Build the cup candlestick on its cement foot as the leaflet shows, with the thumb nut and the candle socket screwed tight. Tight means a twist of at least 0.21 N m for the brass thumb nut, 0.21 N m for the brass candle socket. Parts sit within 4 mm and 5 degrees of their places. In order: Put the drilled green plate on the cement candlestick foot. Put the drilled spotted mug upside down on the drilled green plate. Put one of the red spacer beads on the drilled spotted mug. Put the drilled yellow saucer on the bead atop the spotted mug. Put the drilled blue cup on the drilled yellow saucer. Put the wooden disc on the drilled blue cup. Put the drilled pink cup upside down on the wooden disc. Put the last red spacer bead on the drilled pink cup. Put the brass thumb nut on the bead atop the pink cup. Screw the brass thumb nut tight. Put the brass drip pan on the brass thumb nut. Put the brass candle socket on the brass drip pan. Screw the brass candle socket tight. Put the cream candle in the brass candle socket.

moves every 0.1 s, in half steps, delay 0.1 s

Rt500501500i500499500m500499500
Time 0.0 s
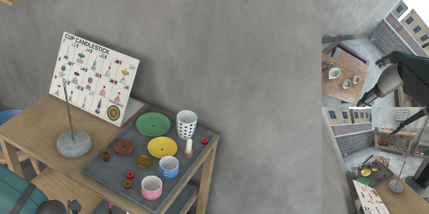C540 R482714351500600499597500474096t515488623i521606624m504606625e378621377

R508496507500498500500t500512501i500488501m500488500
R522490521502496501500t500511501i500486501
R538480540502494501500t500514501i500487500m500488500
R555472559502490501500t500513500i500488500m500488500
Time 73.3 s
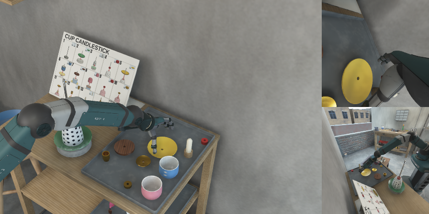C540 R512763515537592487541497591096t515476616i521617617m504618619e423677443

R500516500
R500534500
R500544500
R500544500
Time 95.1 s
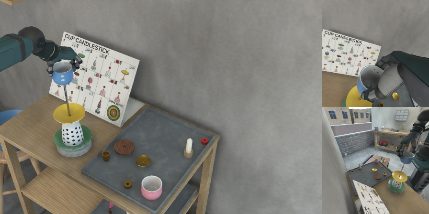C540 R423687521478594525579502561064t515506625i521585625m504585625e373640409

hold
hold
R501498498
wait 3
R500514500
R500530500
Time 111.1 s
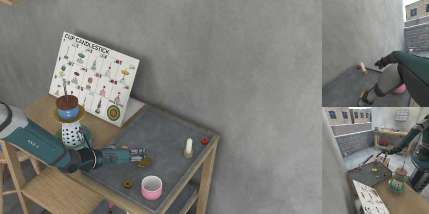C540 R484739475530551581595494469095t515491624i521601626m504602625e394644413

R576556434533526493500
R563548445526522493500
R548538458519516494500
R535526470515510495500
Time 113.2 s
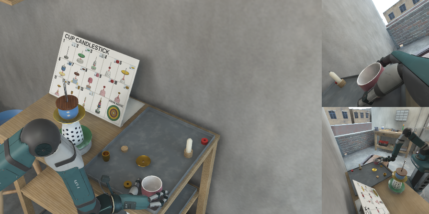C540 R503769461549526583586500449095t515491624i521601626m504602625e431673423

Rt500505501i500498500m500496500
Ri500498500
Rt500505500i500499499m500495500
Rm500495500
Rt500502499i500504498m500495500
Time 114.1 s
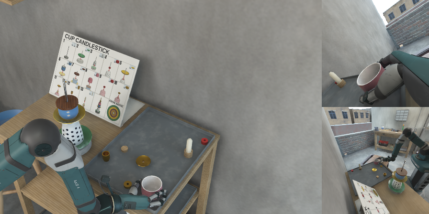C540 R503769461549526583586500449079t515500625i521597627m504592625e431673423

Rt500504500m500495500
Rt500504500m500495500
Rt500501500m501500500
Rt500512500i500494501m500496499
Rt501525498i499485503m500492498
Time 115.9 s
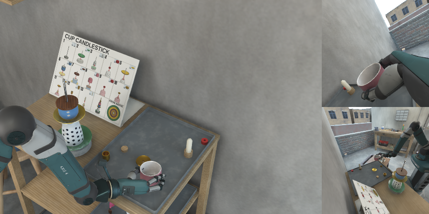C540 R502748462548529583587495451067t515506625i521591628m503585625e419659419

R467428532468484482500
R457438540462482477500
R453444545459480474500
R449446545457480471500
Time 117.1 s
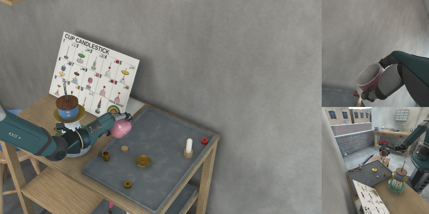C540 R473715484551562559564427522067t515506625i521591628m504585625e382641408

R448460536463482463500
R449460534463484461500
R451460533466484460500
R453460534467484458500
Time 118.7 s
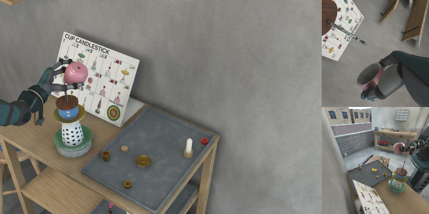C540 R435683511590498544456476587067t516506625i521591628m504585626e367639397

R449506545486492456500
R450524541489492462500
R456544539491494467500
R472564524494496481500
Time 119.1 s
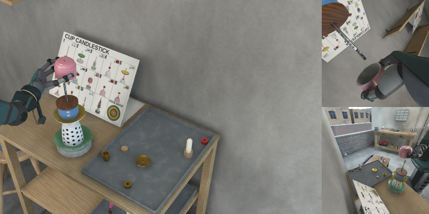C540 R426686519584478549449496586067t516506625i521591628m504585626e369639403

R488576508
R496568500
R497550501
R500526500
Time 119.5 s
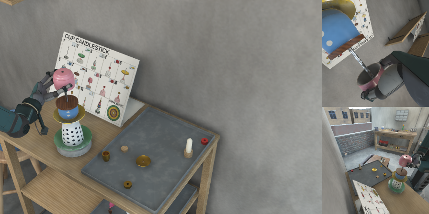C540 R423700521582475551447500585067t516506625i521591628m504585626e374641416

hold
hold
Ri500491500
R498502499
R498508499501500498500
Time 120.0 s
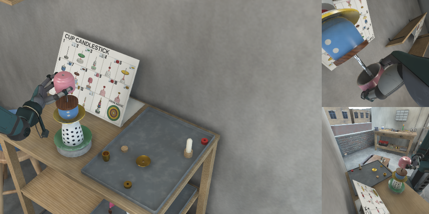C540 R423702521582475551448500585067t516506625i521591628m504585626e375642419

R497516501503500499500
R499520502
R500518500
R499516497
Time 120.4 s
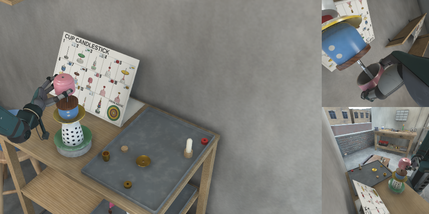C540 R423705522582474551447499585067t516506625i521591628m504585626e376643422

R500514500
R500508500
hold
hold
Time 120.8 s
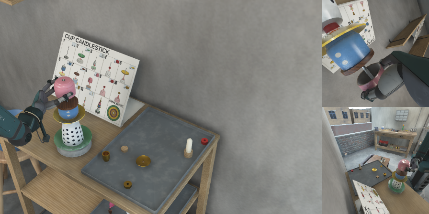C540 R422708521582474551447499585067t516506625i521591628m504585626e377644424

hold
R500512500
R500526500
R501534503
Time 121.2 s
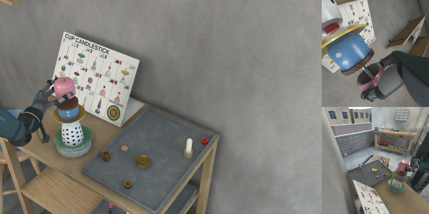C540 R422709521582474551447499585067t516506625i521591628m504585626e378644425

R499532502
R500528500
R501524498
R501512498
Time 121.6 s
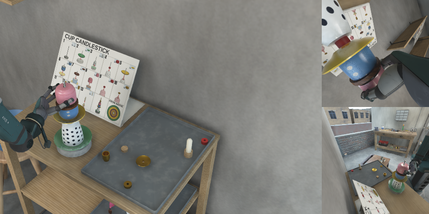C540 R422715521582474551447499585067t516506625i521591628m504585626e380647432

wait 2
R500500500t501519499i500496501m500494500
Rt499500500i500501500m500499500
Rt500498500i500502500m500502500
Rt500496500i500505499m500504500
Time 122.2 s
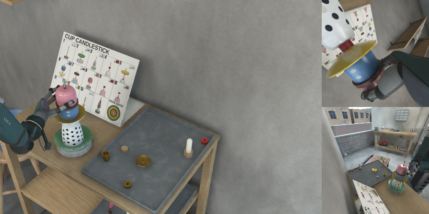C540 R423717521582474551447499585069t515504625i521591628m504586626e381648433

R500500500t500488500i500519494m500517500
Rt500486499i500519493
Rt500491499i500515494m500510499
Rt500498499i500504498
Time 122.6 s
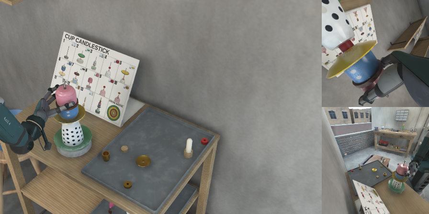C540 R423717521582474551447499585094t515493625i521605624m504600626e381648433

Ri500499500
Ri500496502
Ri500497501
hold
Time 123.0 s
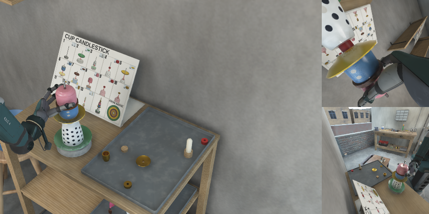C540 R423717521582474551447499585096t515491624i521603625m504602625e381648433

hold
R495478496
R491452495500498500500
R486430491495498507500
R486422491490496515500
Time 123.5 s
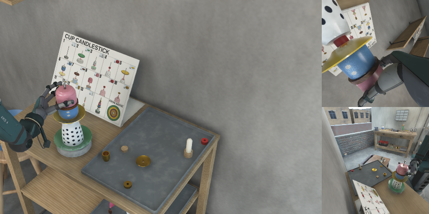C540 R421711521582474551447499585096t515491624i521602625m504602625e377643423

R488420491483496528500
R494426493477498538500
R505434491474502546500
R519446490476508548500
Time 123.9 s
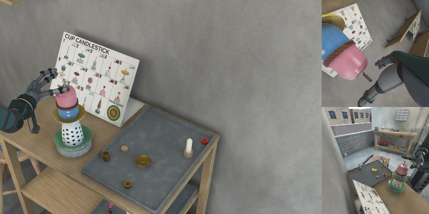C540 R420697519583495555445499583096t515491624i521602625m504602625e369639403

R539464487479514552500
R558482483485522552500
R573498480490528550500
R582508479493532548500
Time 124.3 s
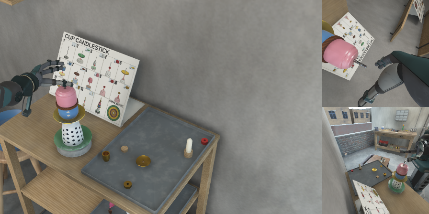C540 R427690516583533545455493589096t515491624i521602625m504602625e365639392

R584516480495534547500
R585522478496534545500
R583532478497536544500
R583542478498538544500
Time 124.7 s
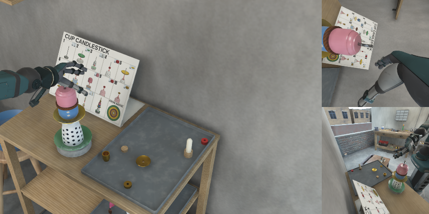C540 R446695511572566521485486598096t515491624i521602625m504602625e370639402

R585552478499538542500
R585562478500538540500
R585572478502540539500
R583580478503540537500
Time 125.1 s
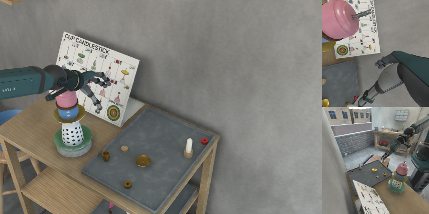C540 R462708507551586502517487598096t515491624i521602625m504602625e381641413

R577576477503538533500
R567566480502534529500
R549550484501524522500
R534534489501516513500
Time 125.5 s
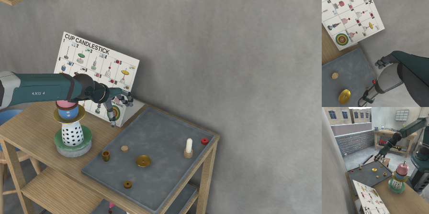C540 R475722503531595493543492590096t515491624i521602625m504602625e390645420

R517516494500508506500
hold
hold
hold
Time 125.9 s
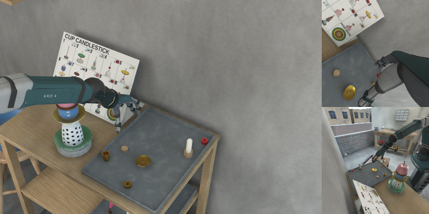C540 R479727502524597491550496587096t515491624i521602625m504602625e395647423

R501500498m500499500
Rt500499500i498501499m500485499
Rt500498500i496503499m500461486
Rt500497500i495503499m501448464
Rt500497499i496503499m502460454
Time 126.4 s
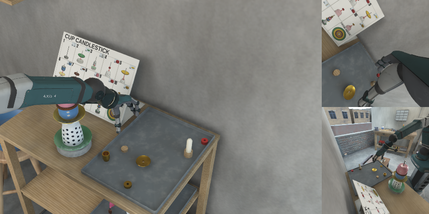C540 R479727501524597491550496587088t515491624i519603625m504584623e394647423

Rm502481465
hold
Rm500499494
Rm500500498
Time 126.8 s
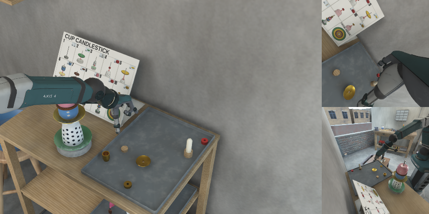C540 R479727501524597491550496587072t515488623i515606624m506544576e394647423

B503500495
B513500482
B525499465
R506504500502502501500 B537498449
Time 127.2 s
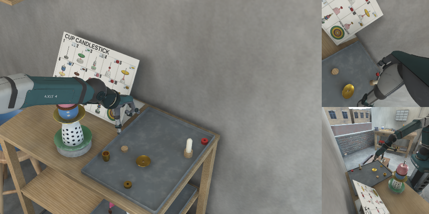C540 R486726499524597490552496585072t515488623i515606624m506544574e401647423

R504502500 B544498439
R503500499 B547497436
B545497437
B539498446
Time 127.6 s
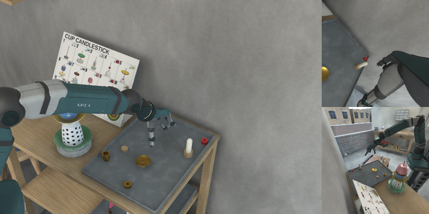C540 R516727482522597487565495575072t515488623i515606624m506544574e418647420

B528499463
R496496500 B515499480
R496496500
hold
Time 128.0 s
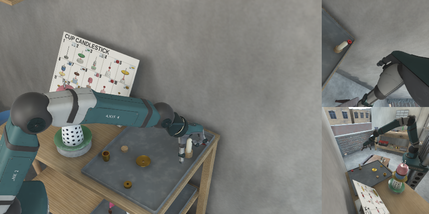C540 R538727466520597485574495567072t515488623i515606624m506544574e433647417

hold
R502502501
hold
hold
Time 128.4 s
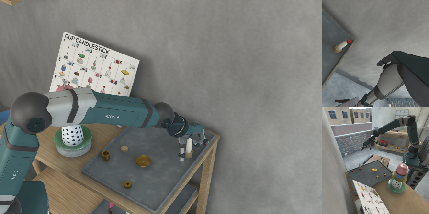C540 R538727466520597485574495567072t515488623i515606624m506544574e433647417

hold
R501502503t500502501i500499501 B500500500
R508510518500498500500t500517502i500488502
R516522538500494500500i500488502
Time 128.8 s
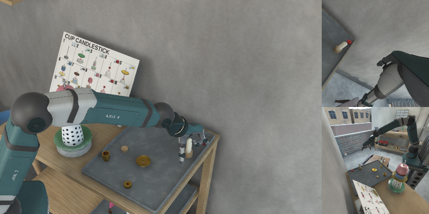C540 R538727468520597485574495568065t515492624i515601625m506544574e434648418

R527538564499490502500t500513500i500489500
R535548584499488502500t500508499
R540556598500488500500t500510500
R540560605500488500500t500514500i500493499
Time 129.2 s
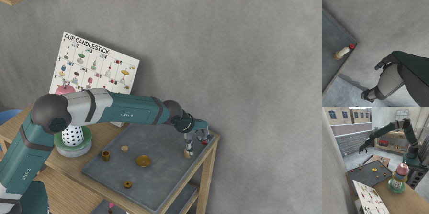C540 R544735481520597485569497572045t515507624i515589626m506544574e441653424

R539564608498486499500i500488500
R535566611498486499500t500502500i500488500
R529566611498486499500t500501500i500494500
R525566610498484499500t500501500i500495500
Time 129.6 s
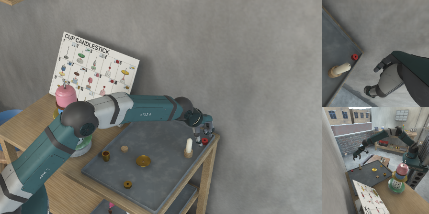C540 R552749504521597486562499579029t515517625i515578625m506544574e454670437

R517562602497484497500
R511554590499486497500t500503499i500495499
R505538566499490497500t501513498i501486498m500500497
R503526544499492497500t500504499i500495499m500500499
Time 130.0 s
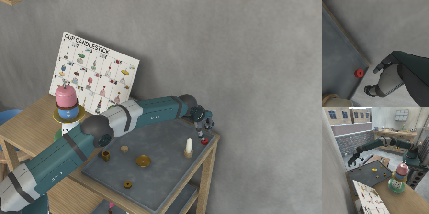C540 R555761524522596485553501585023t515520624i515573625m506544574e462692450

R502512522t500498501i500503501m500500501
R499504508
hold
Rt500498500
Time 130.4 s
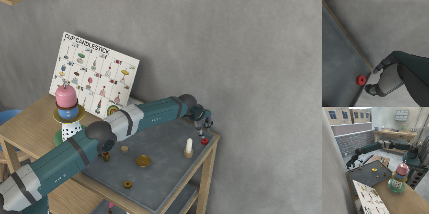C540 R555763528524596486551500586022t515521625i515573626m506544574e463701453

hold
hold
R502516501
R502532501
R500540500
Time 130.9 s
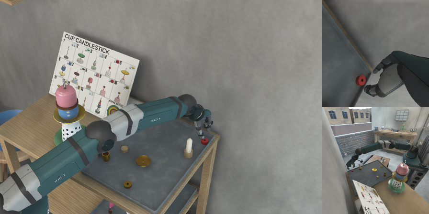C540 R555764528524596486551500586024t515520624i515573626m506544574e463701453

R498538499
R500536500
R500528500
R500514500
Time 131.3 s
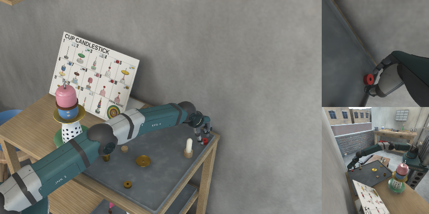C540 R555773528524596486551500586024t515520624i515573626m506544574e464705454

hold
hold
Rt500506500i499495500
hold
R501502498i500494500
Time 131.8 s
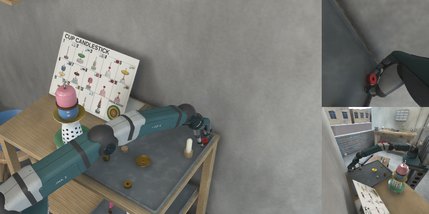C540 R555774528524596486551500586022t515521624i515572626m506544574e464706454

Rt500505500i500494500
Rt500504500i500493500
Rt500504500i501493500
Rt500501500i500496499
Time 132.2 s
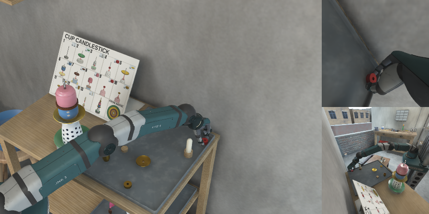C540 R555774528524596486551500586013t515527625i515566626m506544574e464706454

Rt500505499i501493498m500500499
Rt501510497i502489496m500500497
Rt501513496i502487496
Rm500500497
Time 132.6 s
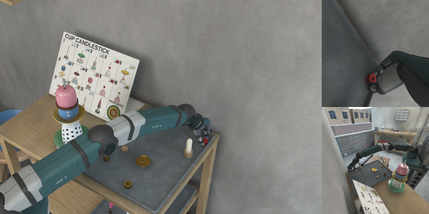C540 R555774528524596486551500586011t515528625i515564626m506544573e464706454

Rm500500497
Rm500500497
Rm500500497
hold
R500496500m500500497
R500478500
